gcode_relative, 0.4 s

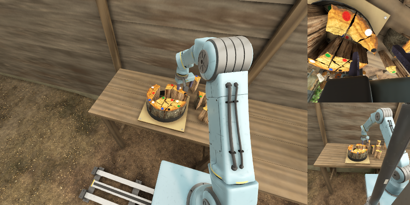R 585 210 173, 0 0 -100, 56 -83 0, 72. Base. Camera 13 205 733, 59 17 -79, 27 -96 0

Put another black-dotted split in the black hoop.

G91 G1 X48.9 Y-93.6 Z-0.4 A0.1 B0.2 C19.6 S71.9
